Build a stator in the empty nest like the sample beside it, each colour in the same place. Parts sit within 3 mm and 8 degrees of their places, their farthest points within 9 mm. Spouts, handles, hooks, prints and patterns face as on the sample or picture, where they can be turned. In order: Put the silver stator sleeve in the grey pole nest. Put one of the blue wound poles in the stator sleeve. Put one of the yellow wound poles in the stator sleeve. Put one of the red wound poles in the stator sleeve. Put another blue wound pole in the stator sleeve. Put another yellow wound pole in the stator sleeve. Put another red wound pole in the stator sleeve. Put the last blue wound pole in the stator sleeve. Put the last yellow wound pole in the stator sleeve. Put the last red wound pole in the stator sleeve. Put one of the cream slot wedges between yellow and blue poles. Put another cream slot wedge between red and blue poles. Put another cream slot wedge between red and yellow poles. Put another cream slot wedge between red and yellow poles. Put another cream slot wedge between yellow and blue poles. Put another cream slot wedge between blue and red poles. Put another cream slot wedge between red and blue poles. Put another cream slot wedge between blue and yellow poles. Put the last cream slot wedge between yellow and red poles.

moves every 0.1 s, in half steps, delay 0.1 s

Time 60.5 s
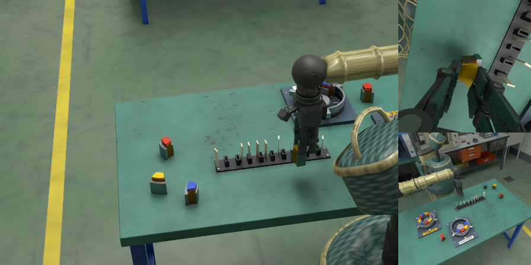C537 R556768599499600500497500600022e676721602

R542464593503550499500
R543474596503550499500
R544484599501550498500e526520497
R546490599500550500500
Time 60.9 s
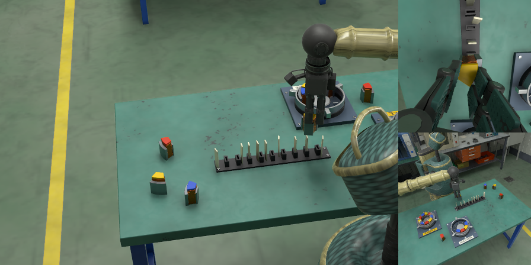C537 R564762618500600500530500595022e682723600

R545496601502550501500
R544498599503548499500
R544500599503548499500
R544506599503550499500
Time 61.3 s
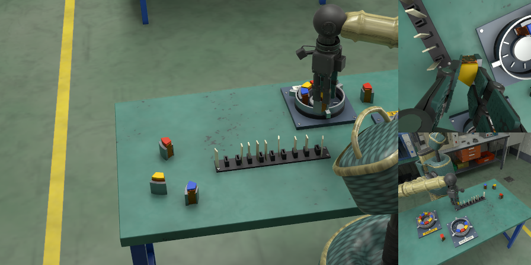C537 R574761640500600500563500578022e685726600

R546510599503550499500
R544512599501550498500
R540514592501546498500
R535518579503540499500
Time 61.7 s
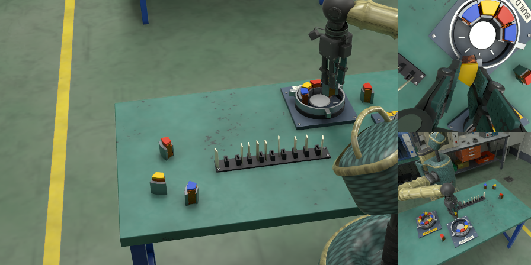C537 R584764662500600499587500549022e685727601

R527518559503532499500
R516514536503520499500e498512508
R507508519503510499500e499510506
hold
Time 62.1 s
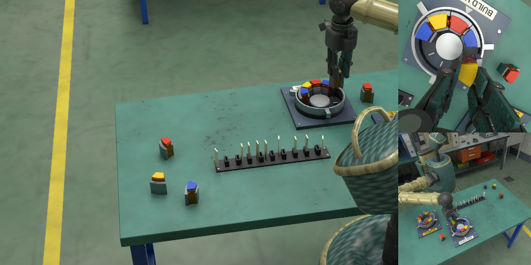C537 R589768673500600500595500530022e684729602

R498500499
hold
hold
R499506497
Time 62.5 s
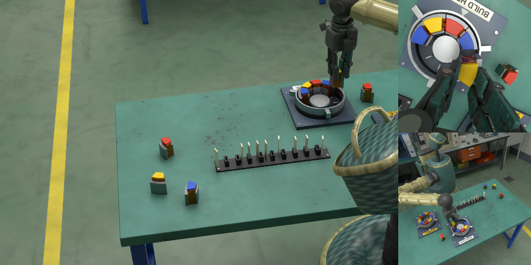C537 R589768674500600500596499530022e684729602

R497514496
R496524498
R498530499
R499532502
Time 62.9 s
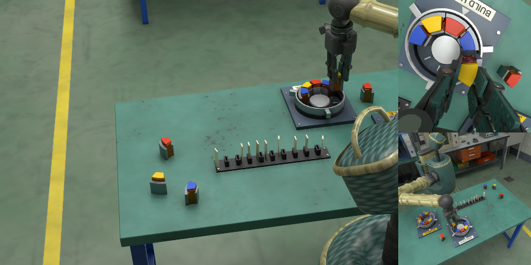C537 R589774673501600500595499530022e685731603

R500530504
R500528504
R500524500
R499516497
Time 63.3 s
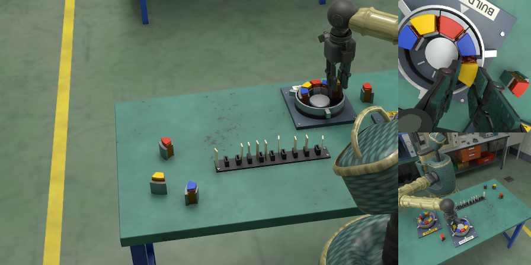C537 R589781674501600500595499530022e685734604

R499508497
R498506499
R498506499
R501506498
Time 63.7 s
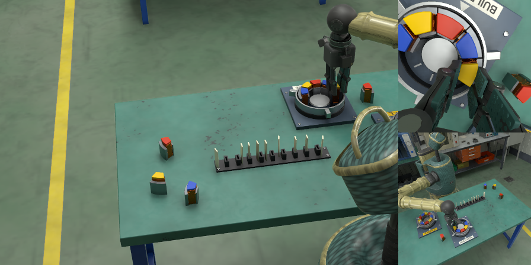C537 R589783674501600500595499530022e685734604

R501506498
hold
R498500499
hold
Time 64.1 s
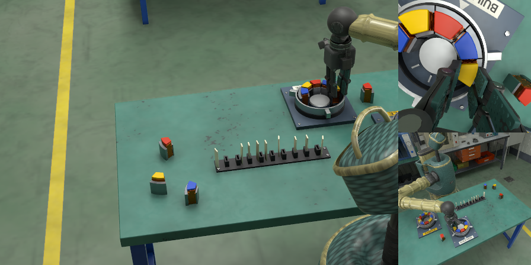C537 R589784674500600501596499530022e686735604

hold
R498500499500500500512
R498498499
R498486499
R500468500
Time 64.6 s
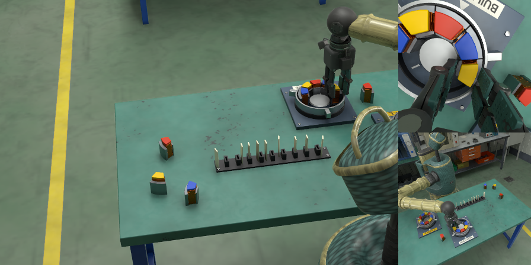C537 R589782674500600500595500530035e686734604

R504444500
R518432500500502500500
R558456508500508500500
R599492516500514500500
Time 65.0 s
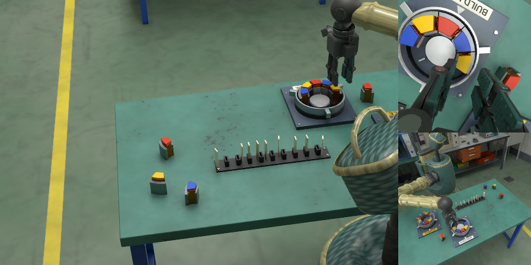C537 R595772675500600501596499527035e688732601

R607518518498516499500
R589524514498514499500
R553522505500510500500
R524518500501506498500
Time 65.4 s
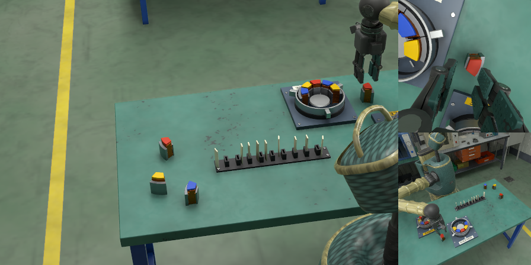C537 R615777679499600500599501517035e699740597

R505510498
hold
hold
hold
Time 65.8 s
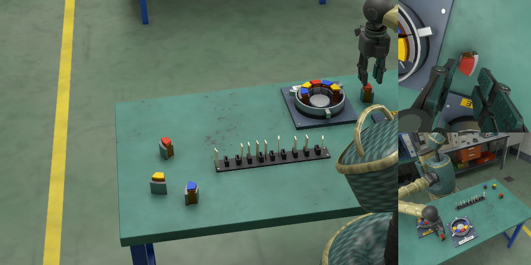C537 R615778679500600500599500516035e700740596

R501508498500502500500
R503520499
R503536499499504502500
R497540496
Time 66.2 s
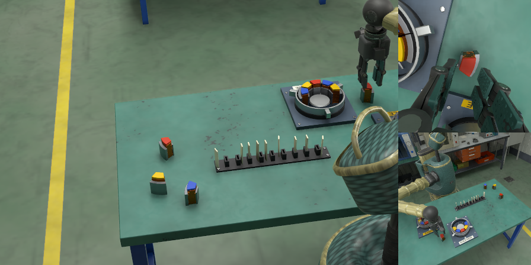C537 R615784679500600500599500514035e701743596

R497532496
R497520496
R499510497502500501500
hold
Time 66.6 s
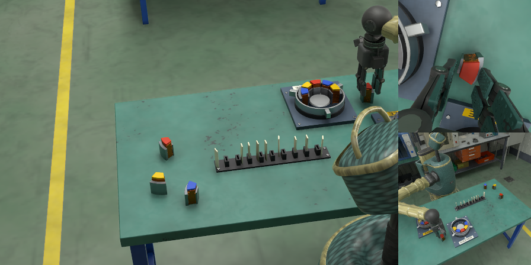C537 R615788678500600500599500514035e702745596

hold
hold
hold
R498498499
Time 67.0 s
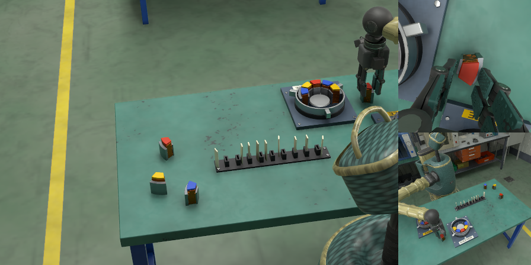C537 R615788678499600500599500514035e702745596

hold
R498498499
hold
hold
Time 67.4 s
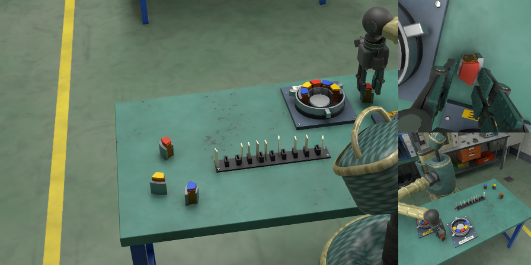C537 R615787678499600500599500514035e702745596

hold
R498498499500500500465
hold
hold
hold
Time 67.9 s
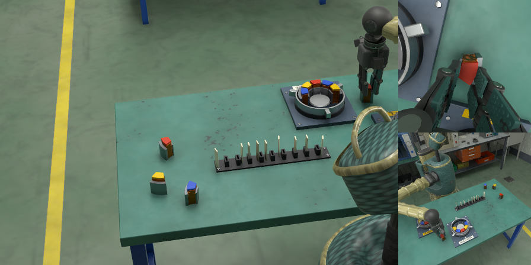C537 R615787678499600500599501514022e702745596

hold
R498488499e499502502
R498472499e494496504
R493448497501508498500
R485424490501518498500
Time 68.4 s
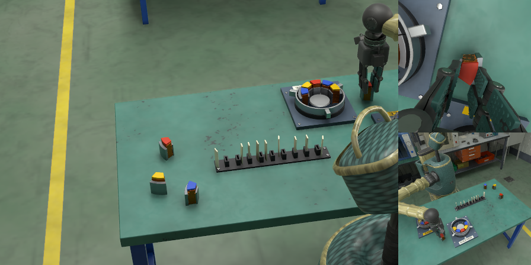C537 R614780678500600500600500509022e701743596

R458416480501528498500
R432422470501536498500
R414444461501540498500
R405464457501540498500
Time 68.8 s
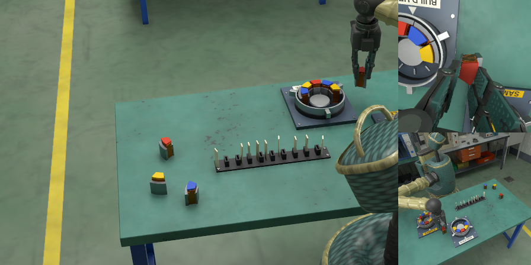C537 R602767673500600500599500486022e693732598

R413486460500536500500
R431502469500530500500
R460512481500522500500e483494507
R480514491499514502500
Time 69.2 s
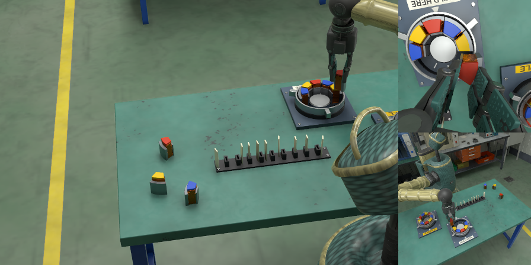C537 R586767665501600500593499462022e685726599

R490508493
hold
hold
hold
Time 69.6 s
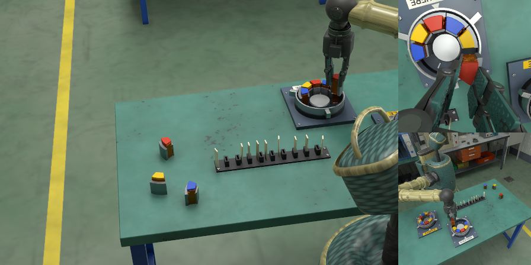C537 R585768665500600500592499461022e685726600

R500496500
R498498499
R498504499
R498514499503500499500
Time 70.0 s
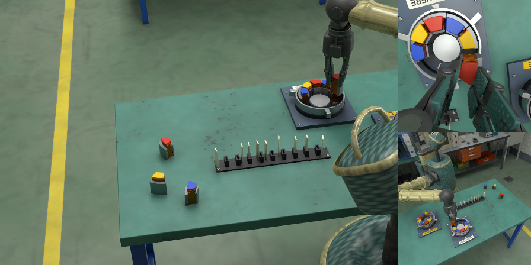C537 R585769665501600500592499461022e685727600

R498524499
R500530500
R502532501
R504532502
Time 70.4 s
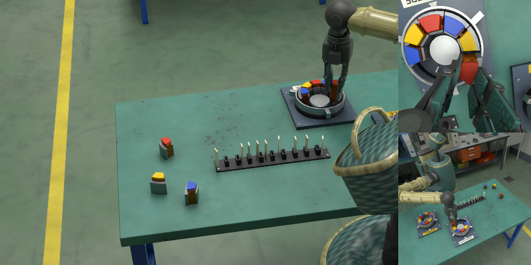C537 R586776665501600501592500461022e686729601

R504526502
R500522500
R498516499
R499510497
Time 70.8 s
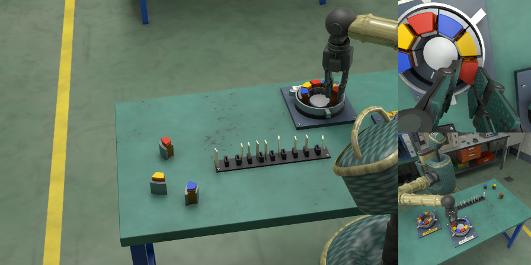C537 R586781666501600501592500461022e687731601

R501506498
R501506498
R498506499
R498506499
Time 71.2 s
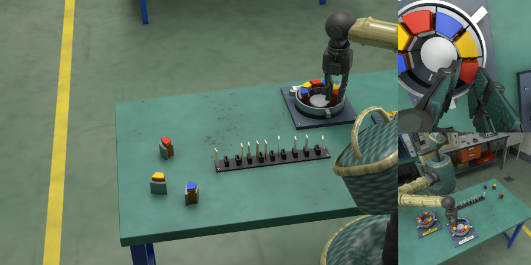C537 R586784666501600501592500461022e687732601

hold
hold
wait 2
R498500499500500500512
R498496499
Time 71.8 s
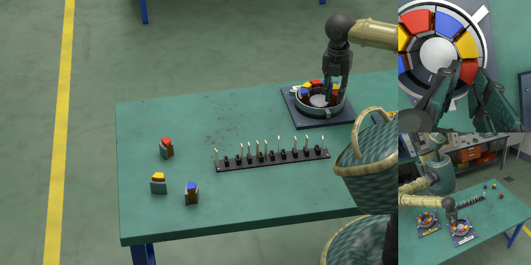C537 R586784666501600501592500461022e687732601

R498484499
R498468499
R492446494
R481434484
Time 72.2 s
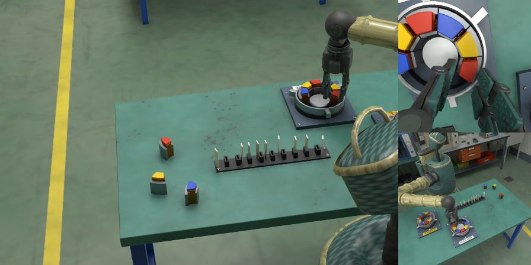C537 R585777665500600501592500461035e686729601

R447450457
R417476434501496498500e459466507
R401494424501494498500e450468512
R399498423498494499500e444466511
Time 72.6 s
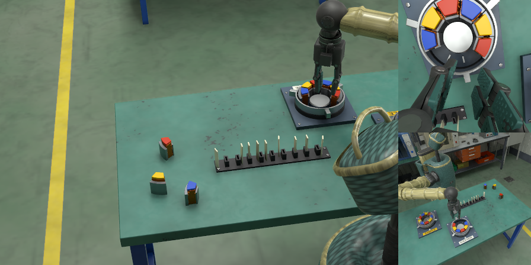C537 R572770655501600501593499463035e678722602

R400500421497494501500e439466511
R398500420499494502500
R398502420499494502500
R401502419499494502500
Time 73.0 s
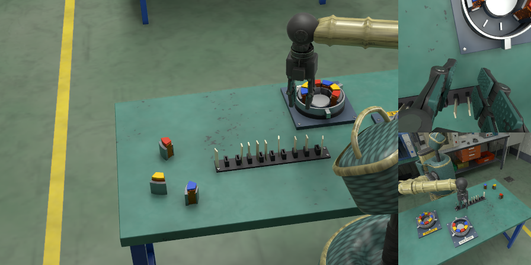C537 R551770638501600501594499467035e663713603

R400502421499494502500
R400504421499494502500e417472507
R400506421499494502500e415476506
R399506423499492502500e411474502
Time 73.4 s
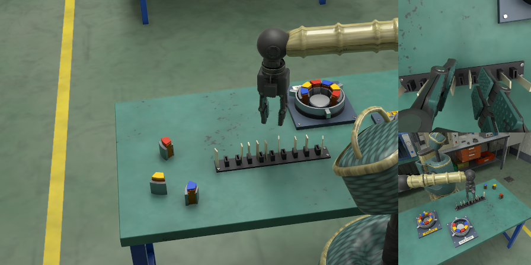C537 R529771620501600501596499471035e645706604

R399504423497492501500e405476499
R398506422499494502500e402478495
R399510423499494502500
R400510421499494502500
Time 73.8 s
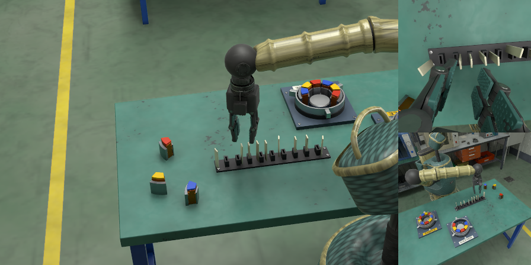C537 R505773601501600501597499477035e623700602

R400510421499494502500
R401512424499494502500
R410514433499494502500e408500485
R424514441499496502500e422504487
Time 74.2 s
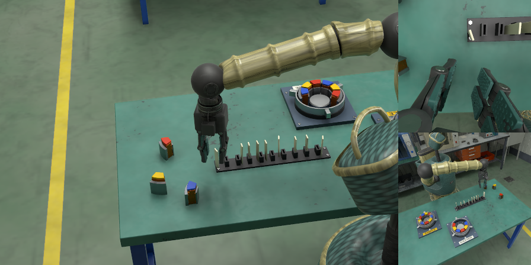C537 R484775584501600501598499482035e601698597

R448514460499496502500
R469512476
R489508490
hold
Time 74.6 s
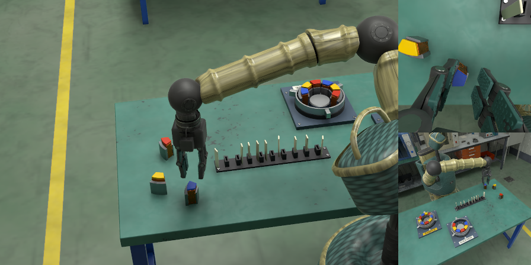C537 R476778578500600500599500483035e593698596

R500500500
hold
hold
hold
hold
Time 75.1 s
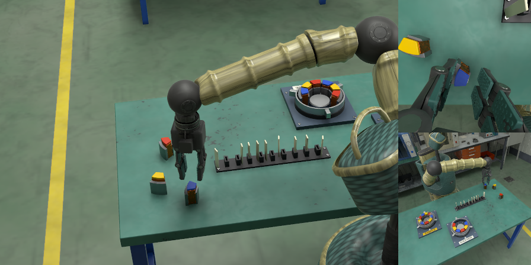C537 R476778578500600500599500483035e593698596

R502500501
hold
R500500500
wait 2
R499508497
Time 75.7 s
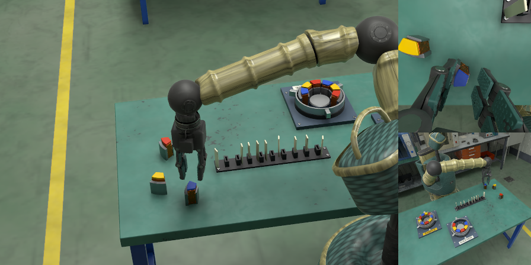C537 R476778578500600500599500483035e593698596

R497518496
R497532496
R497542496
R498536499
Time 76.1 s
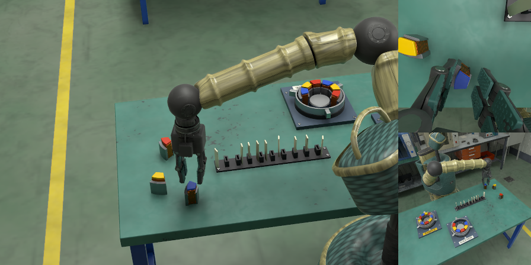C537 R476784577500600500599500484035e591700597

R499522502500502500500
R500510500
hold
hold
